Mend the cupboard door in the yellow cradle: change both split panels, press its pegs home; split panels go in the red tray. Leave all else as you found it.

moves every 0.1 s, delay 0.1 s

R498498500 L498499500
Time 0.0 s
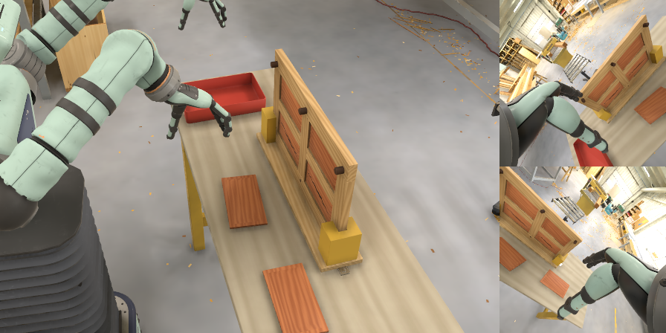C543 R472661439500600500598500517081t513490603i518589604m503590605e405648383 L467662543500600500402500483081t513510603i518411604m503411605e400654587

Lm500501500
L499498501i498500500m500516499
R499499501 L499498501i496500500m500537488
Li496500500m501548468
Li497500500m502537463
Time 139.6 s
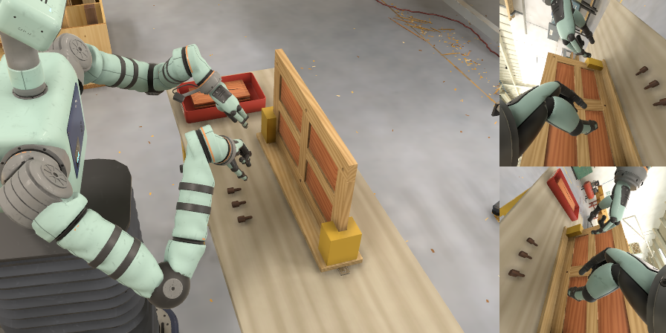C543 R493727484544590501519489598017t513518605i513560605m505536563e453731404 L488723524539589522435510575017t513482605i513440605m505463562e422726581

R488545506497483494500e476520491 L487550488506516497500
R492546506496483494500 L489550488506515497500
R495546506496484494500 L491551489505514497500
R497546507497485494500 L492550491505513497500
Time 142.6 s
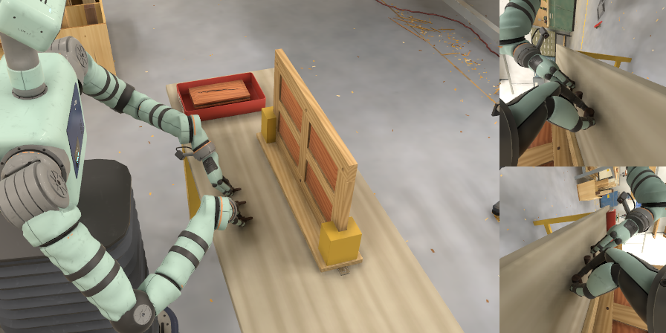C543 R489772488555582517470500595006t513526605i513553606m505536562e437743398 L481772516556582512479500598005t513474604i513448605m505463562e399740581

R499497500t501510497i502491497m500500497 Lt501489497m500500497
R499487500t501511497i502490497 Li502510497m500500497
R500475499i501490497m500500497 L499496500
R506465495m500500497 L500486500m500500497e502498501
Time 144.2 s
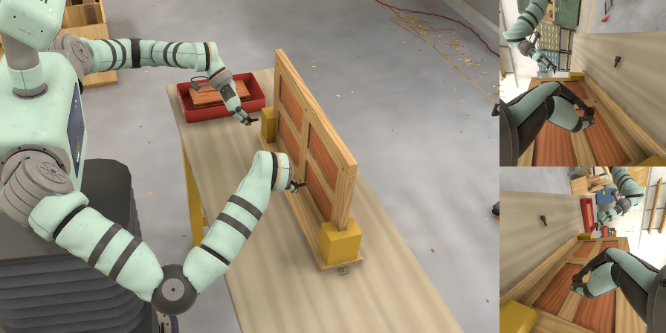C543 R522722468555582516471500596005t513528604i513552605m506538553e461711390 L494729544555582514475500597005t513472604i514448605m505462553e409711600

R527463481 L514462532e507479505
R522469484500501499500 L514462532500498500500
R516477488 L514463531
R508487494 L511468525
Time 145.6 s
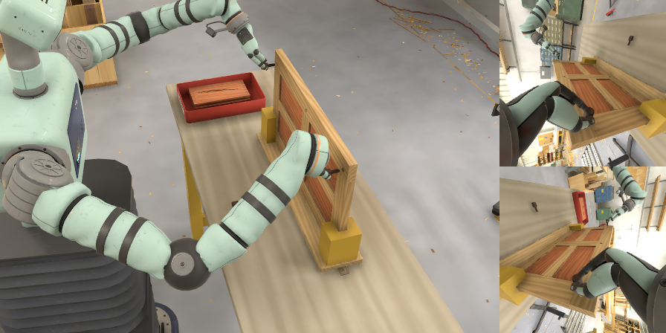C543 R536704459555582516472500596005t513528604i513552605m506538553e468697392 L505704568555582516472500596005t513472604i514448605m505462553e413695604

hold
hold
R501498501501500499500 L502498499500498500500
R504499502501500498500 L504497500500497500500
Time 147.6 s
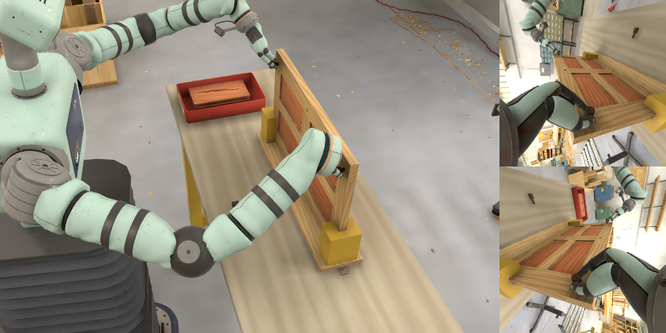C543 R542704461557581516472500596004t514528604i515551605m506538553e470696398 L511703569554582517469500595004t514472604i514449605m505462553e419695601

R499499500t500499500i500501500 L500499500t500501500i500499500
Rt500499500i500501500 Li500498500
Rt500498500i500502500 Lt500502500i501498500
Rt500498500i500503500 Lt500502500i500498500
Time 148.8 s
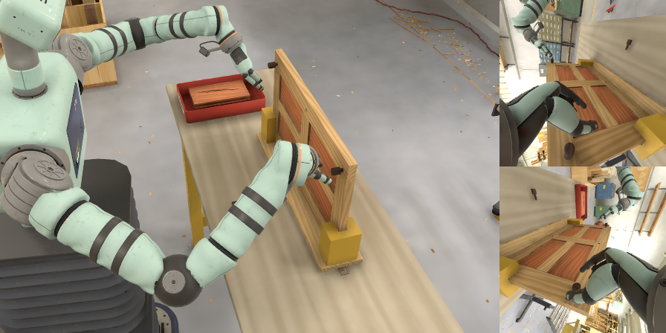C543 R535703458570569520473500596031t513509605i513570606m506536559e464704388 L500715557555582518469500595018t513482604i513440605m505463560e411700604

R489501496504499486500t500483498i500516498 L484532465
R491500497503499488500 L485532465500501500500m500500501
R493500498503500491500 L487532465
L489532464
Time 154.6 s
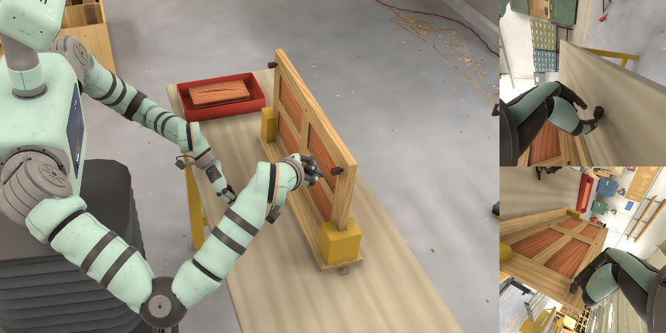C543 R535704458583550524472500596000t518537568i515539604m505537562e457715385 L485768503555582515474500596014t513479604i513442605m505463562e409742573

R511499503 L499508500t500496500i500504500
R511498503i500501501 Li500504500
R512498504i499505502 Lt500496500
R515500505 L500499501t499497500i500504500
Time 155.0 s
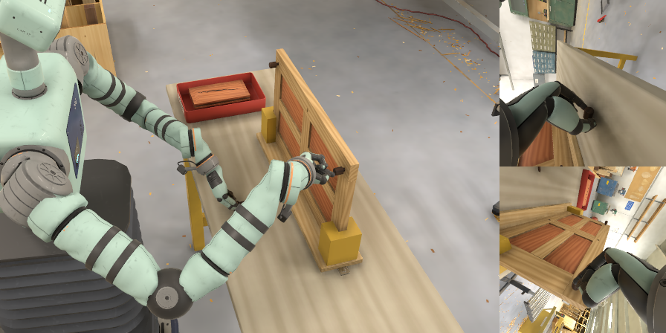C543 R540704459583550525472500596000t518536568i516534602m505537562e460713390 L485772503556582514475500597009t513476604i513445605m505463562e408742573

Lt499497500i500504500
R513501502 Lt499497500i500504500
R506501499i498511504e499503501 Lt500496500i500505500
R496500496i498512505 Lt501498499i501503499
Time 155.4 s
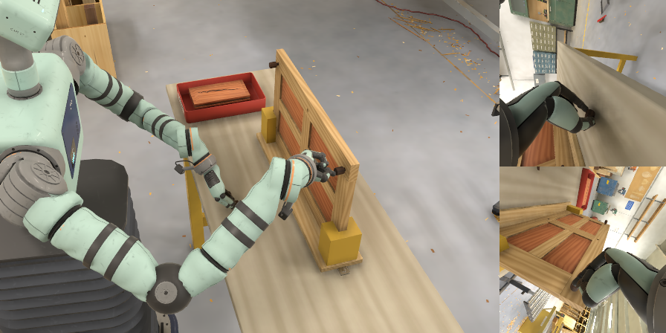C543 R540703460583550524472500596000t518536568i516532601m505537562e460713390 L484772503556582514475500597005t512474604i513448606m505463562e408742573

R484500495i498513504 Lt501494498i501507497m500500498
R474498493 L500498501t502490497i502510496m500500497
R472496493i500501500 L498487500
R476496494 L498474500t501489497m500500497
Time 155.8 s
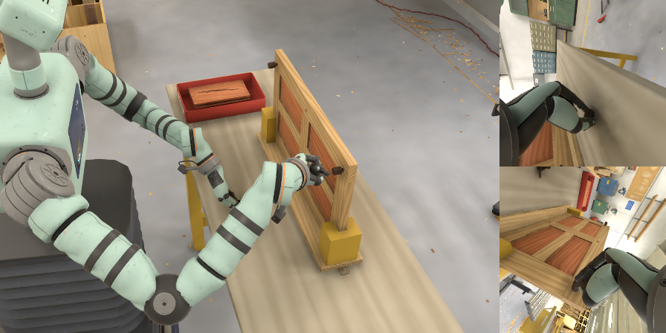C543 R535704457583550524472500596000t518537568i514545606m505537562e457715385 L486772503555582514475500597005t512474604i513450605m505463561e408742573

R486497497i501495499 L504463502m500500497
L511458504
L519456505e527482502
L524455507500499500500m500500497
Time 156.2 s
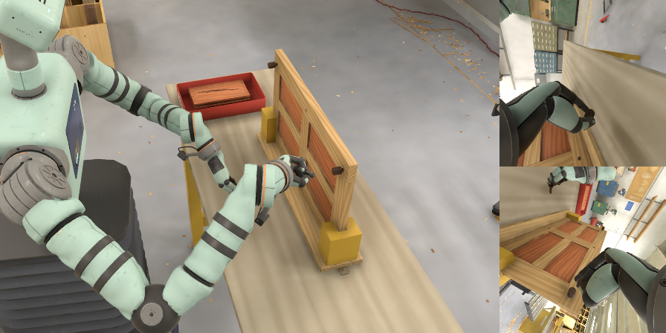C543 R529703456584549524472500596000t518537568i515542605m505537562e454716381 L487758504556582514475500597005t513474604i514450605m505463557e415737575

L526455508
L525454508
L525454507m500499498
L525455508
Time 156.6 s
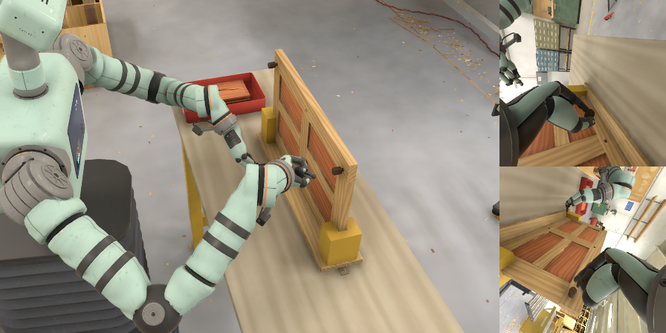C543 R529703456583550524472500596000t518537568i515540605m505537562e454716381 L500736507555582515474500597005t512474604i514450605m505463554e431723577

L526455508
L526455508500499500500e522471494
L526455508
L524457507
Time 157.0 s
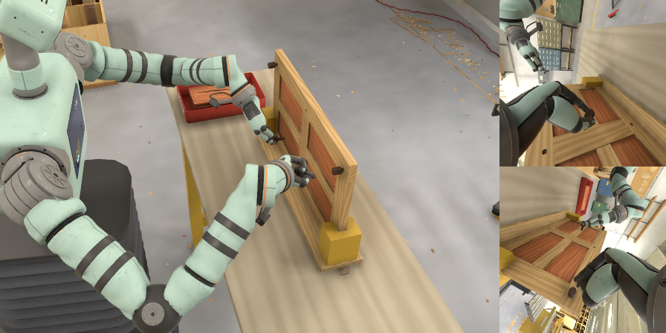C543 R529703456583550524472500596000t518537568i515540605m505537562e454716381 L511720510555582515473500596005t512474604i514450605m505462553e438712576

L519464506
L513473505
L506485503
hold
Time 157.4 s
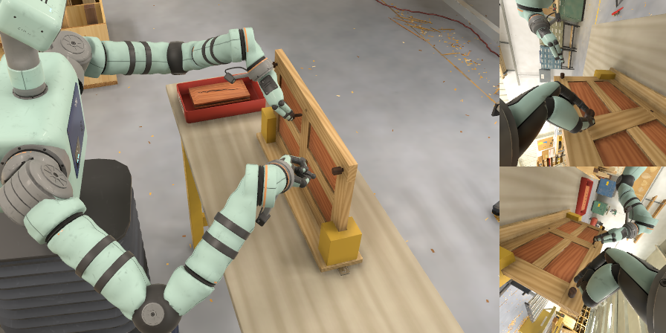C543 R529703456583550524472500596000t518537568i515540605m505537562e454716381 L520704513555582515473500596005t512474604i514450605m505462553e445700573

hold
Lt502489497i501509497
hold
hold
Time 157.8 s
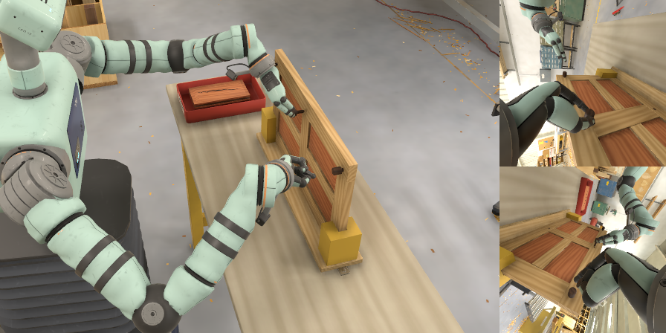C543 R529703456583550524472500596000t518537568i515540605m505537562e454716381 L520703513555582516473500596005t513474604i513450605m505462553e445700573

hold
hold
L498499500
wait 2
R508500503 L502498500500499499500
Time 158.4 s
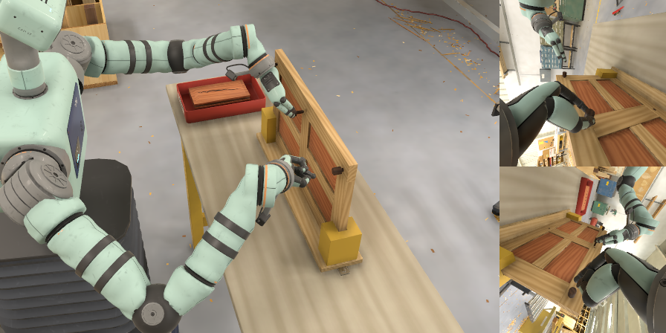C543 R529703456583550524472500596000t518537568i515540605m505537562e454716381 L520704513555582516473500596005t513473604i513450605m505462553e445700573

R518501506 L506497500501498498500
R521501507 L508498502
R520500506 L508499503
R516499505
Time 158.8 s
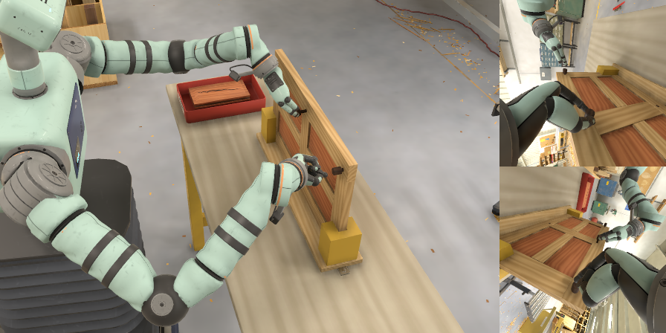C543 R538705458583550525472500596000t518537568i515540605m505537562e458714387 L524703514556581517471500596000t514467603i514455603m505462553e446700572

R513498505 Lt500496499i501505499
R513498504
R515499504 Lt498502502i499497502m500501509
R513500503 Lt499501502i499498502
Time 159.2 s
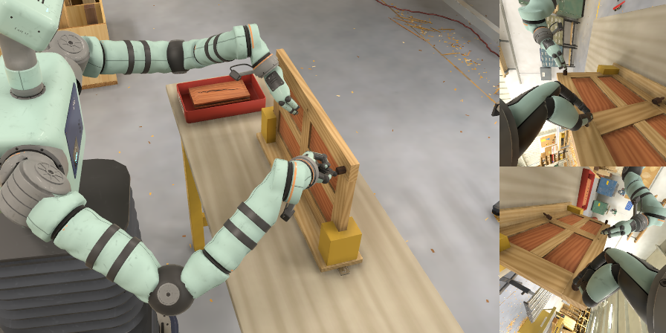C543 R541704460583550525472500596000t518537568i516535603m505537562e460713390 L523703513557581517471500596000t514466603i515457603m505462553e447700572

R511500501 Lt499500502i499499502
R507500500i498508503 Lt500497501i500503501
Ri498507503 L505501501t500497500
Ri498508503 Lt500494498i501507498
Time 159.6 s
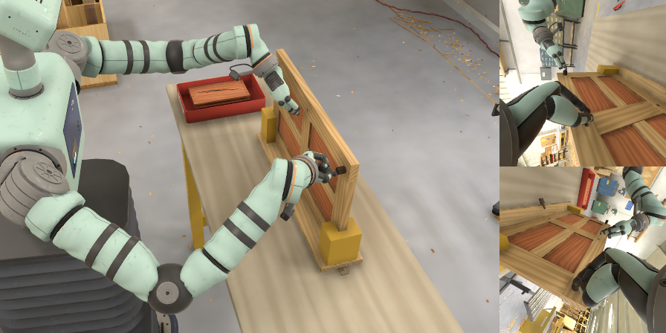C543 R541704460583550525472500596000t518537568i516535603m505537562e461713390 L524703514556581517471500596000t513466605i514456606m505463562e447700571

Ri497508503 Lt501490497i502510497m500500498
R501500501500500500500i497509503 Lt500492498i501506498m500500497
Ri497510503 Lt501494499i501504499
Ri497510503 Lt500495498i500503499m500500497
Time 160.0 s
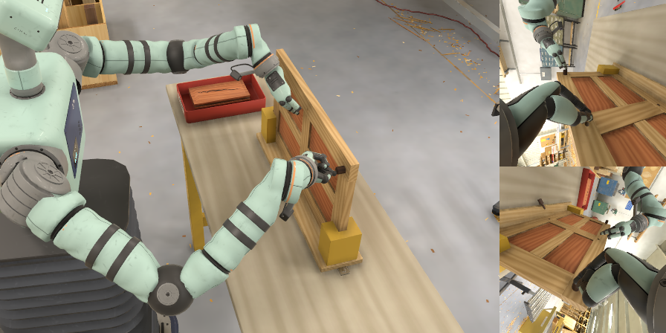C543 R541705460583550525472500596000t518537568i515537603m505537562e460713390 L524703514556581517471500596000t512465605i514457605m505463559e447700571

Ri497510503 Lt500496498m500500499
Li500503499
Ri497509503 Lt501495498i501504498m500500501
R502499502i497510503
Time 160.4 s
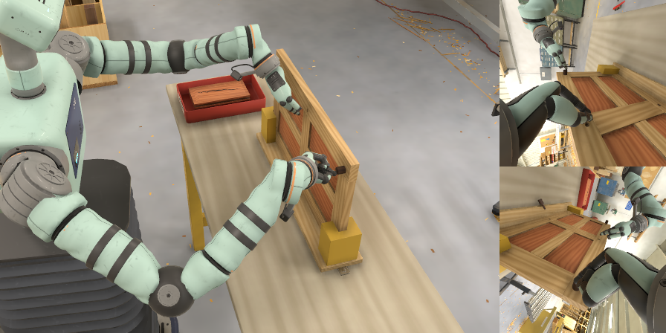C543 R540705459583550525472500596000t518537568i515538604m505537562e460713390 L524703513556581517471499596000t512466605i514457605m505463558e447700571

R491498498i497511503 L498507501500499499500t501498499i501501500
R477497493i497512503 L494518499501497497500t500507500i499490501m500500502
R471496492i499500500 L490529497502496494500t500515500i498480502m500500503
R474496493i501494498 L487538495503495493500t500516499i498481500m500500503
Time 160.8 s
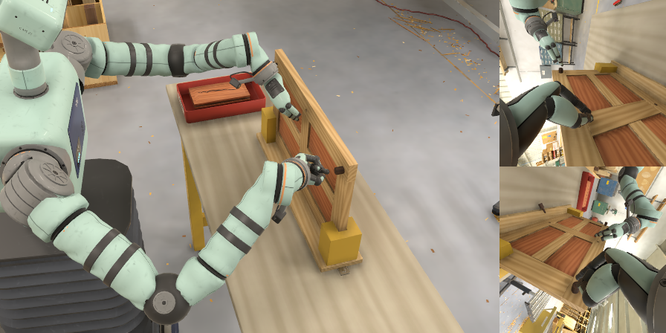C543 R535704458583550524472500596000t518537568i513548607m505537562e458714386 L523709514558579520468499595000t512469605i514455606m505463560e445703572

R483497495500500500500i501493498 L487542495503495493500
R493498498i501495499 L489545496502495494500t500505500i500494498
L491546496502495494500i500497499
L491546497502496494500
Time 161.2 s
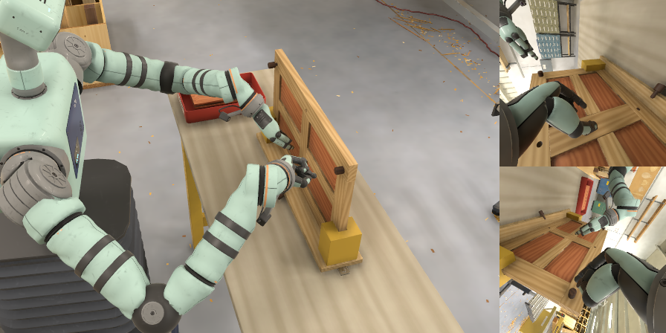C543 R529704456583550524472500596000t518537568i514542605m505537562e454715381 L519728512564572528461499592019t512483604i513439606m505463562e438717572

L491546497502496495500
L491545497502496495500t500499500i499501500
L491544497502497495500
L492543497502497495500i500501500
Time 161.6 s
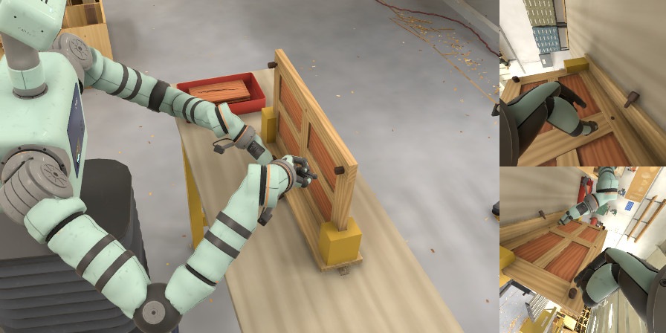C543 R530704456583550524472500596000t518537568i515539604m505537562e454715381 L516749510567566533456500590019t512482605i513439606m505463562e429730569

L494537498502497496500
L495528499501498497500
L496516499
L498505500
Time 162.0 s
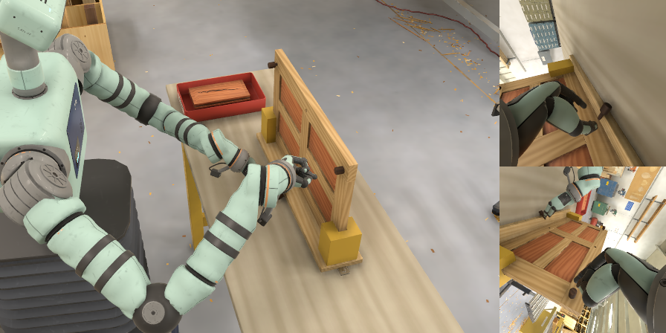C543 R530704456583550524472500596000t518537568i515539604m505537562e454715381 L514764509569562537453500588018t512482605i513439606m505463562e421739565

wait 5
L499498501
hold
hold
L504506501501498500500t500499500i500502500
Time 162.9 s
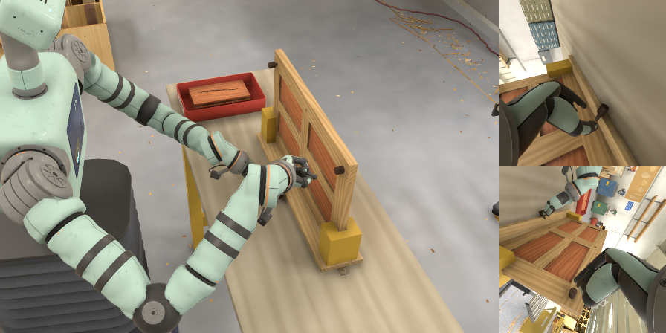C543 R530704456583550524472500596000t518537568i515539604m505537562e454715381 L513764510569562537453500588018t512482605i513439606m505463562e420739565

L508513501501496500500t500496500i500505499
L505516500t501492499i501509498m500500498
L501515501t500496500i500506500m499500500
L499509500t500496500m500500501
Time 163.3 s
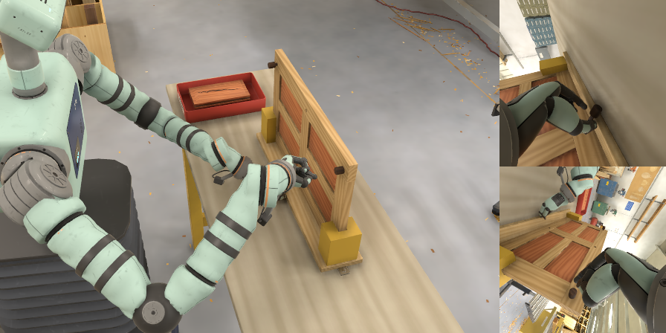C543 R530704456583550524472500596000t518537568i515539604m505537562e454715381 L516771510568562540449499586010t513477604i513445605m505463561e420741561

R498498501 Lt500497501i500502501m500500501
Lt500497500i500505500
L499498501t500495500i501506500
Lt500497499i500503499
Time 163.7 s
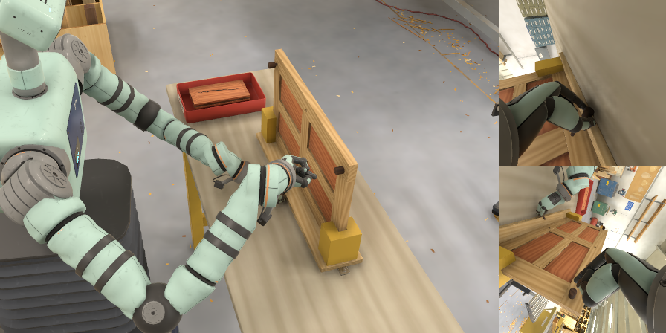C543 R530704456583550524472500596000t518537568i515539604m505537562e454715381 L516772510568561540450499586007t513475605i513448606m505463562e420741561

Lt500493498i501506498m500500499
Lt501489497i502510496m500500497
Lt501488496i502511496
Lt501488496i502512496m500500497
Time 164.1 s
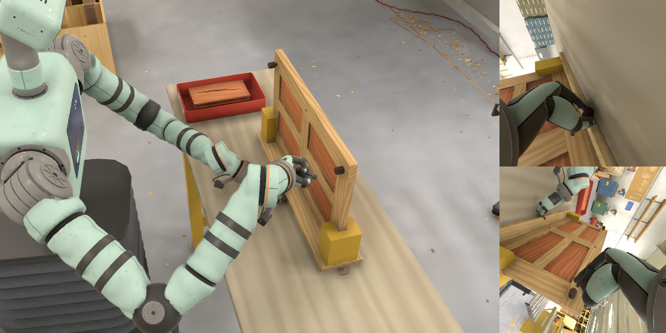C543 R530704456583550524472500596000t518537568i515539604m505537562e454715381 L516772510568561540450499586005t513474605i513449606m505463561e420741561

L499496500i501511496m500500497
L499486500
L499474501t501489497m500500497
L499461501499501502500
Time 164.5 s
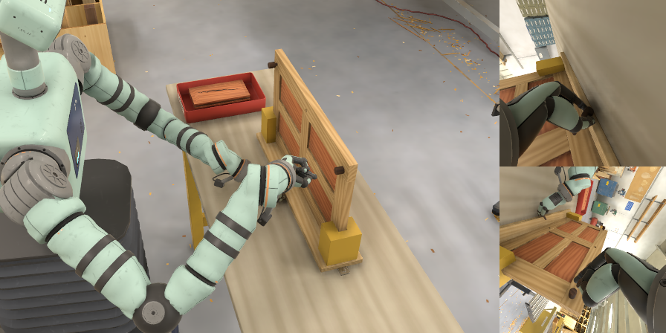C543 R530704456583550524472500596000t518537568i515539604m505537562e454715381 L516770510568562540450499586004t513473604i513449605m505463558e421741561

L499452502497503506500
L499447503495504510500m500500498
L499445502495506513500
L498444502495507514500
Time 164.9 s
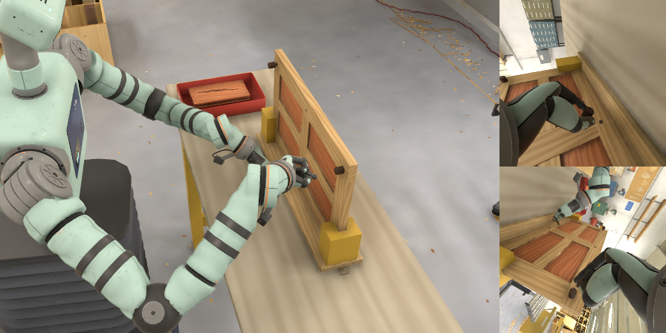C543 R530704456583550524472500596000t518537568i515539604m505537562e454715381 L516751510564568535453499588005t513473604i513450605m505463555e427733566

L497444502494506514500m500499498
L499444503494506514500
L502444504494506514500
L508444505494506515500
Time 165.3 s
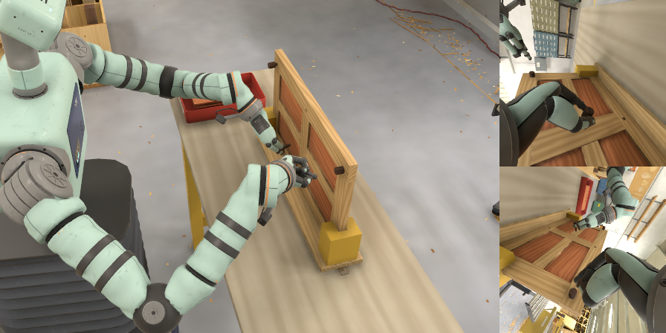C543 R530704456583550524472500596000t518537568i515539604m505537562e454715381 L515725511550584522463498593005t513473604i513450605m506462553e441713572

L512447506494506514500e524457492
L512457506495505511500
L510469504496503507500
L506483503498501503500
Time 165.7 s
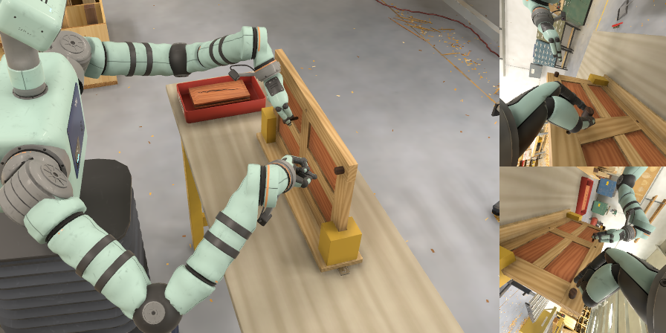C543 R530704456583550524472500596000t518537568i515539604m505537562e454715381 L519707513536593512471499596005t513473604i513450605m506462553e448699569

L501493502
L498498501500500500500
hold
L499499500
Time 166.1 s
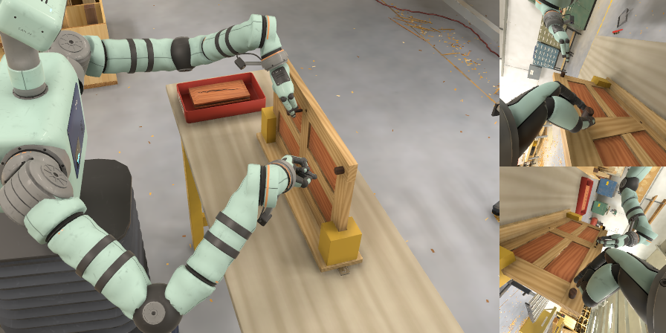C543 R530704456583550524472500596000t518537568i515539604m505537562e454715381 L521703513533594510472500596005t513473604i513450605m506462553e450696568

L501500500501498498500
L503502501501496496500
L505502502501496496500
L506500502
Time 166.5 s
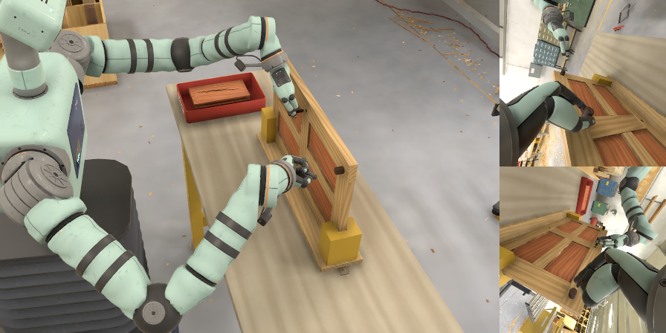C543 R530704456583550524472500596000t518537568i515539604m505537562e454715381 L522704513535593512469500595005t513473604i513450605m506462553e449696568

L506499502
L506499502500500499500
L503498502
L500498501
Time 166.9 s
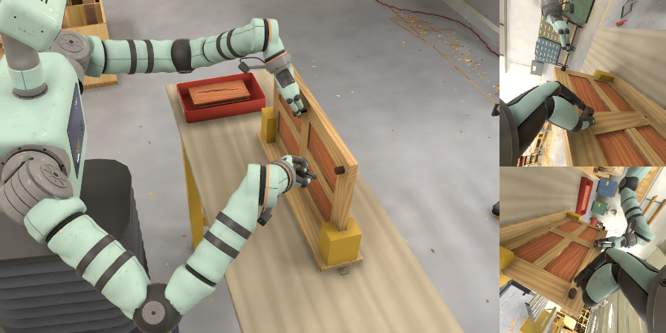C543 R530704456583550524472500596000t518537568i515539604m505537562e454715381 L525705514537592513468500595005t513473604i513450605m506462553e450696567

hold
hold
L502498502t502484495i503515495
L504498502t502483494i503516494
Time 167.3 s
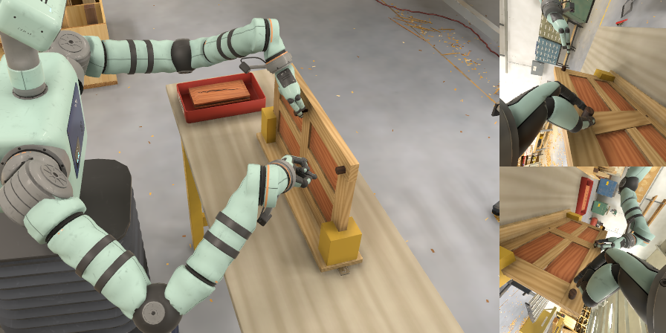C543 R530704456583550524472500596000t518537568i515539604m505537562e454715381 L526704514537592513468500595005t513473604i513450605m506462553e450696566

L504499502
L505499503
hold
Lt499488496i500513495
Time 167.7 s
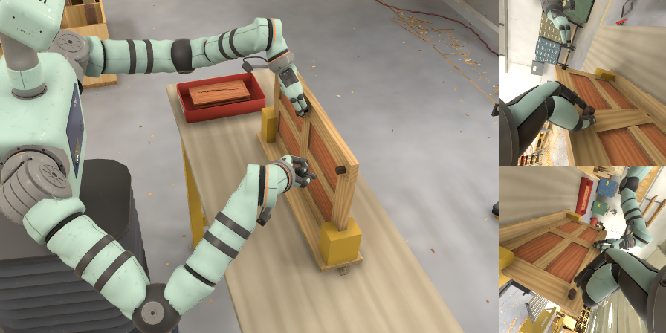C543 R529704456583550524472500596000t518537568i515539604m505537562e454715381 L527704515537592513468500595004t515473604i515449606m506462553e451696566

Lt500496499i500504499
R498498503 L498498501t500501500i500499500
R495499513 Lt500501500i501499500
R491499525 L499499501t500502500i500498500
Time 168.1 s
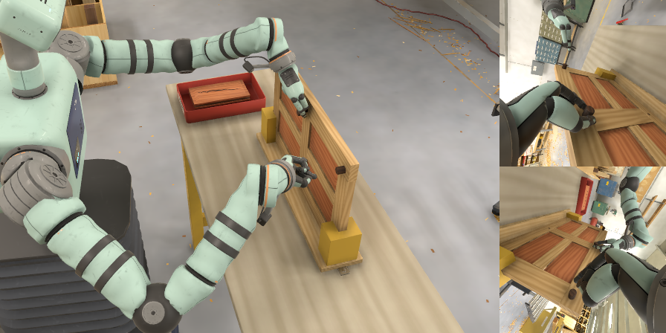C543 R529704456583550524472500596000t518537568i515539604m505537562e455715381 L527704515537592513467500595006t515474604i515448606m506462553e451696566

R485499537 Lt500502500i500498500
R480498544e510507526 L497498500
R478498547e510508531 L489497499t500507500i500493500m500501503
R479498548e511506532 L481497500501500499500t499512500i499488500m500500505
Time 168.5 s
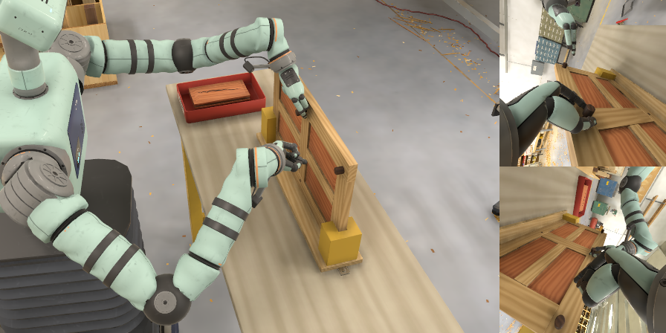C543 R524704471583550524472500596000t518537568i515539604m505537562e458717389 L528704515537592513467500595009t515476604i515446606m506462553e451696566

R480499548e510504534 L478498515502501494500t499517500i499483500m500500505
R483499548e509503537 L478499531503501489500t499519500i499482500m500500505
R488498550e509500541 L477499541504501486500t499519500i499481499m500501504
R494499550e508498542 L477500545505501486500t499519498i499481497m500501504
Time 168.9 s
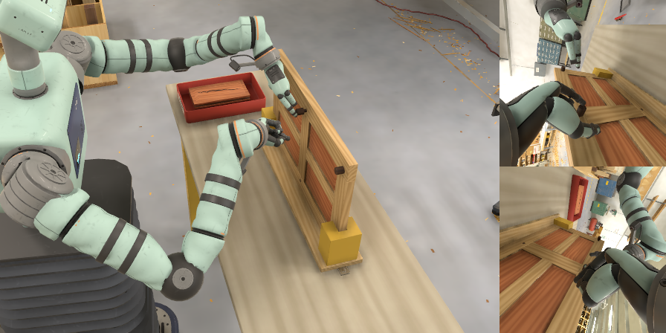C543 R516704492583550524472500596000t518537568i515539604m505537562e462719404 L519704521546588515468500595033t514492605i514429606m506462558e444700575

R503499543 L478500545505501486500
R512499532 L479500544505502486500i500493499e461520528
R516499518 L479500543505502485500e459521524
R516498507 L479500543505501485500t500501500e457520521
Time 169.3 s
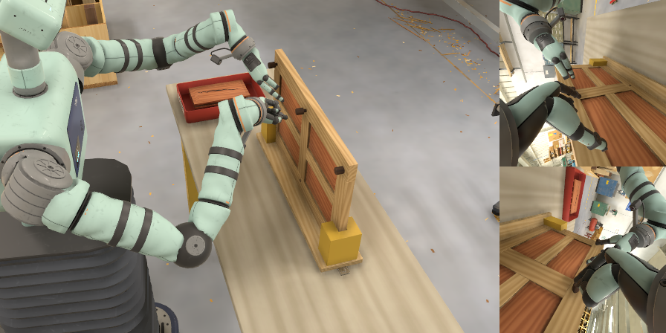C543 R518704512583550524472500596000t518537568i515539604m505537562e466715422 L509704543566572520471500596061t513510603i513410603m505463562e423711592

R515498502 L479500543505501485500i500501500e456519517
R513498502 L480499541505501486500e458518512
R514499502i500502501 L484499534504500489500
R517500501i499502501 L490501525503500492500
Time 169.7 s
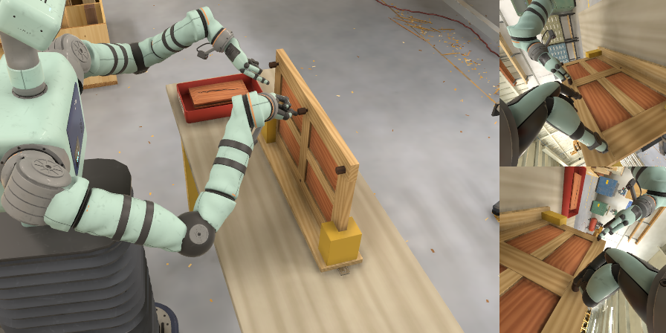C543 R523704514583550524472500596000t518537568i515537603m505537562e467713424 L502703559579557523472500596060t512511603i513414605m505463562e408717598

R515501500 L497502514502500496500
R510501497i498507503
R503500495i498509503
R494499492i498509503 L504500498500500500500
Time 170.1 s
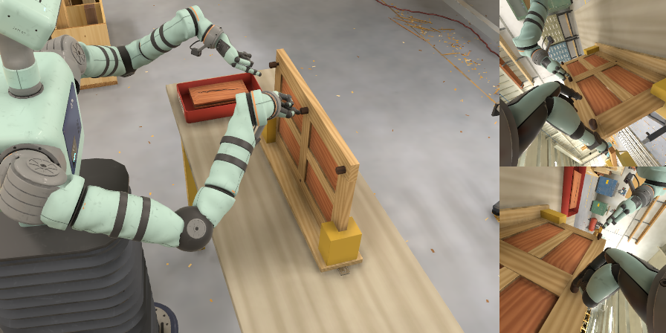C543 R525704515583550524472500596000t518536568i515534602m505537562e467712425 L498703567583550524472500596059t512511603i513415605m505463562e402720599

R481499491i499506502 L502499499
R471497490i499503501
R470495491i500499500
R477496493i500498499
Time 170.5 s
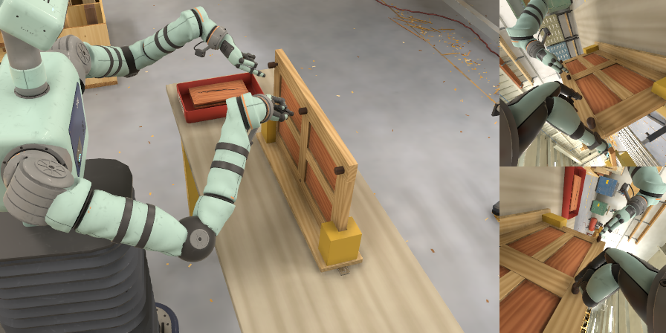C543 R517704512583550524472500596000t518537568i514543605m505537562e465716420 L500704567583550524473500596059t512511603i513415605m505463562e401720599

R489498495
hold
Ri500498500
R499499499
